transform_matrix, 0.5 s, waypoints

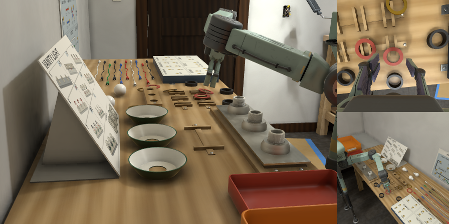R 382 -578 902, 22 -4 -98, -26 -97 -2, 67. Base. Camera 917 809 1253, -24 -92 -31, -97 25 1
matrix: 0.942 -0.256 0.217 0.382 -0.253 -0.966 -0.041 -0.578 0.220 -0.016 -0.975 0.902; gripper: 0.067
base: 0.000 0.000 0.000

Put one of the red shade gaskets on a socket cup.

matrix: 0.942 -0.256 0.217 0.389 -0.253 -0.967 -0.041 -0.581 0.220 -0.016 -0.975 0.871
